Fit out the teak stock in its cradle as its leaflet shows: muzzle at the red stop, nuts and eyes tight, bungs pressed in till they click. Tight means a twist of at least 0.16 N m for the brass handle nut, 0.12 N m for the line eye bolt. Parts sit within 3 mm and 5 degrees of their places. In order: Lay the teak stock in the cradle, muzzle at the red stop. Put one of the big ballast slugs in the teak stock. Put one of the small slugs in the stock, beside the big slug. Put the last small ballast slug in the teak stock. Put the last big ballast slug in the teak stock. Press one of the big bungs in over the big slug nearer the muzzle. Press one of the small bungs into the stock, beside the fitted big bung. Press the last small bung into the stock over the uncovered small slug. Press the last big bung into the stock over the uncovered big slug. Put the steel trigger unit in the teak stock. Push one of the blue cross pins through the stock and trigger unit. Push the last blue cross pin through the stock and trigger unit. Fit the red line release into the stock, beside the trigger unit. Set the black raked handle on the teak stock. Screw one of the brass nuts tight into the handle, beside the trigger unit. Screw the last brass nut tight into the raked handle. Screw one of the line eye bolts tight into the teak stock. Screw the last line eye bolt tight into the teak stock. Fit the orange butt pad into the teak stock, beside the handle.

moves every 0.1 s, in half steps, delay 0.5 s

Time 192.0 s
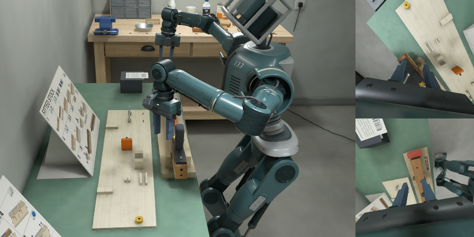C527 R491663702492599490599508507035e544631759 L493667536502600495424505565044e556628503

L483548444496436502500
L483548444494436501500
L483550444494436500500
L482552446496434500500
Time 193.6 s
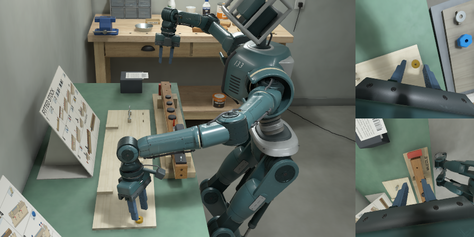C527 R491663702492599490599508507035e544631759 L479708491516598493459500409044e543639507

L496520498
L496522500
L498518500
L500512500
hold
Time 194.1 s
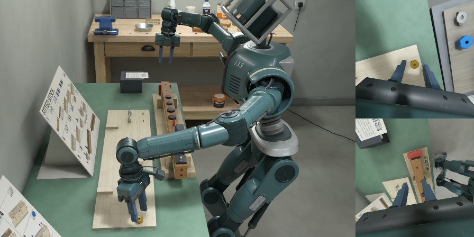C527 R491663702492599490599508507035e544631759 L479708490516598493460500409044e542640508

L500500500
L500498500500500500460
L500500500500500500460
L500500500500500500460
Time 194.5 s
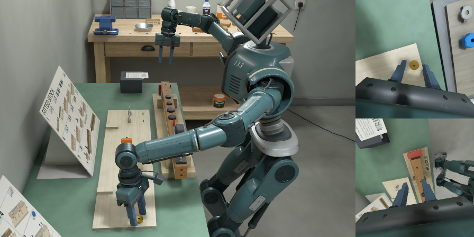C527 R491663702492599490599508507035e544631759 L478712490516598493459500409044e541642508

hold
hold
hold
hold
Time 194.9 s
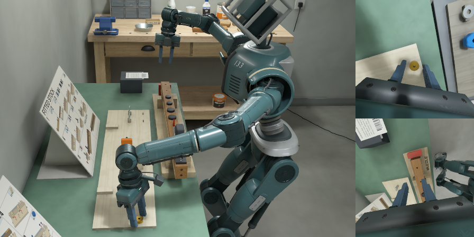C527 R491663702492599490599508507035e544631759 L478713490516598493459500409036e541642508

hold
L500486500
L502470502500496500500
L511456517500480500500
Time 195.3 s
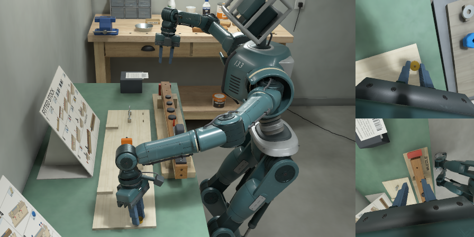C527 R491663702492599490599508507035e544631759 L478713490516598493459500409023e541642508

L521448534500462500500
L530448547500448500500
L536452555502438500500
L537458559502432498500
L537462561502430498500
